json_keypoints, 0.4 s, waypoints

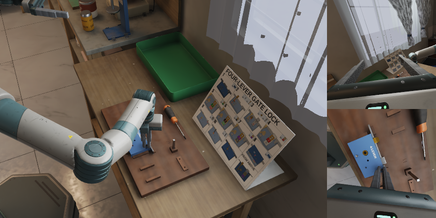R 505 -530 56, 0 1 -100, 63 -78 -1, 8. L 557 -101 512, 56 -83 -7, -83 -55 -12, 128. Base. Camera -51 -1135 1125, 51 47 -72, 67 -74 0
{"right": {"points": [505.4, -530.9, 176.0, 496.6, -519.2, 56.1, 514.1, -541.1, 55.9]}, "left": {"points": [489.6, -2.0, 521.3, 495.3, -141.7, 503.6, 617.8, -60.5, 521.2]}, "base": [0.0, 0.0, 0.000]}

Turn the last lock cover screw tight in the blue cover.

{"right": {"points": [504.4, -531.0, 176.6, 484.1, -525.1, 56.5, 525.5, -536.7, 56.6]}, "left": {"points": [489.6, -2.0, 521.3, 495.3, -141.7, 503.6, 617.9, -60.6, 521.0]}, "base": [-0.1, 0.1, 0.000]}
